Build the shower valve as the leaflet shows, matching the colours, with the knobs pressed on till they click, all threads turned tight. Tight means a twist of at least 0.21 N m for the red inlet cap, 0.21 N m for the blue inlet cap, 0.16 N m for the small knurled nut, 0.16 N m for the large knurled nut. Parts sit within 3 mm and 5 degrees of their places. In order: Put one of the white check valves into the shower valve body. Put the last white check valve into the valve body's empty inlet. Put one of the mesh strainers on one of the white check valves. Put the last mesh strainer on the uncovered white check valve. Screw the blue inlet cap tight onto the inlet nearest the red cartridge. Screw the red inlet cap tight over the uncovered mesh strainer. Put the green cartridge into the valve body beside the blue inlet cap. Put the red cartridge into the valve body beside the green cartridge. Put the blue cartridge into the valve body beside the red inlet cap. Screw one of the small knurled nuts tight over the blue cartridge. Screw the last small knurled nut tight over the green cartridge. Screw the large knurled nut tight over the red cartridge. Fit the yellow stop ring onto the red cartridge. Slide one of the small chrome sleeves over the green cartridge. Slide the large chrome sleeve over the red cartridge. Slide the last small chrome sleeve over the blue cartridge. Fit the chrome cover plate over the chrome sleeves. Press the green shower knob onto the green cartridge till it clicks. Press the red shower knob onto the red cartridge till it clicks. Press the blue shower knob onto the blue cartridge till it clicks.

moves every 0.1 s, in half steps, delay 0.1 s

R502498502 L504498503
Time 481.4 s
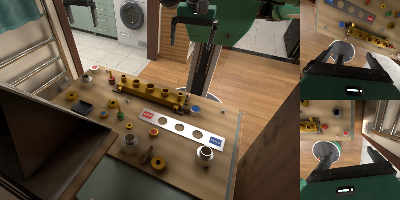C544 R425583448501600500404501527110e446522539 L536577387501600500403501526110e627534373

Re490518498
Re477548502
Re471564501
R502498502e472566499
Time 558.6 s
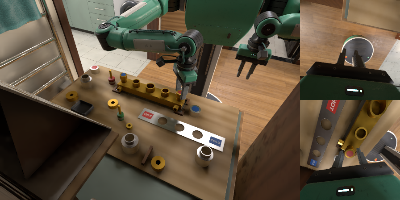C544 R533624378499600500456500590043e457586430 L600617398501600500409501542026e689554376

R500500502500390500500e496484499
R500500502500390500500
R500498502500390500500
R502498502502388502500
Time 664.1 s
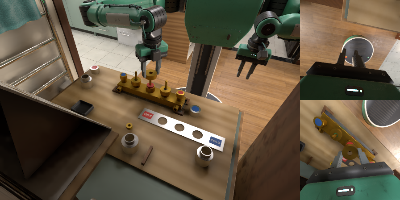C544 R502614392498600499591502542049e436573457 L600616398501600500409501542026e689555376

R500548502
R502538502
R502522500
R500512500500500500500
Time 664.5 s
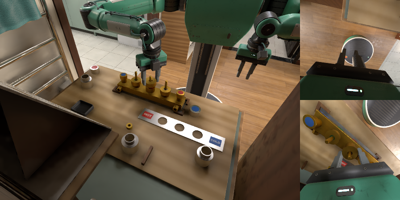C544 R502622392498600499591502542049e436576458 L600617398501600500409501542026e689554376

R502508502
R502506502
R502504502
R502502502
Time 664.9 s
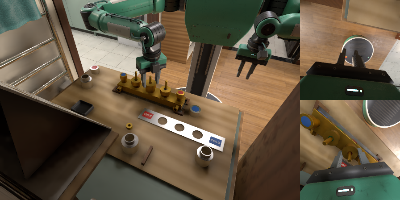C544 R502624392498600499591502542049e436577458 L600617398501600500409501542026e689554376

R502500502
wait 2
R502500502
R502502502500506500500
R502502502500538500500
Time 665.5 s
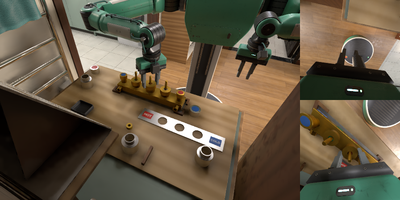C544 R502625392498600499591502542049e436577458 L600616398501600500409501542026e689554376

R502502502500574498500
R502502502498596498500
R502502502498608500500
R502502502500612500500e500504498
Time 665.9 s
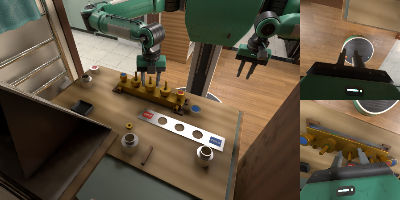C544 R502625392498600499599502484049e436579459 L600617398501600500409501542026e689554376

R502502502500612498500
R502502502498612500500
R502502502498612500500
R502502502500612498500
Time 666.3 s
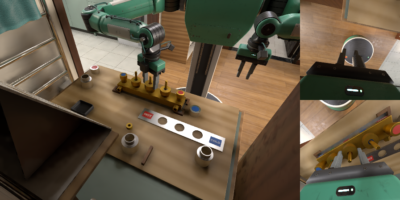C544 R502625392498600499553500415049e437580459 L600617398501600500409501542026e689554376

R502502502500612498500e503504496
R502502502500612500500
R502502502500612500500
R502502502498610498500
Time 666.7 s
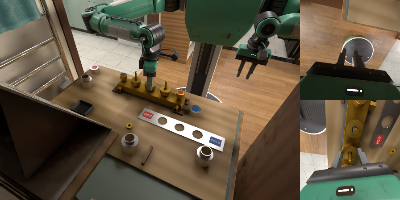C544 R502625392498600500470499405049e437581458 L600617398501600500409501542026e689554376

R502502502498612498500
R502502502498612498500
R502502502498612500500e500506500
R502502502498612500500
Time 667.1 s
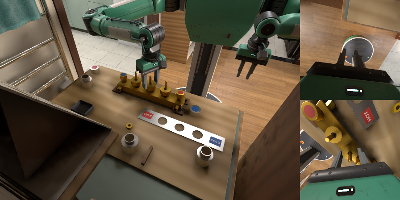C544 R502625392499600499408498460049e437583459 L600617398501600500409501542026e689554376

R502502502498612500500
R502502502498612498500
R502502502498612498500
R502502502500612500500e500504498
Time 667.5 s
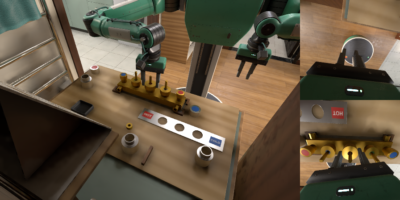C544 R502625392498600499410499543049e438586459 L600616398501600500409501542026e689554376

R502502502498612500500
R502502502498612500500
R502502502498610498500
R502502502498602498500
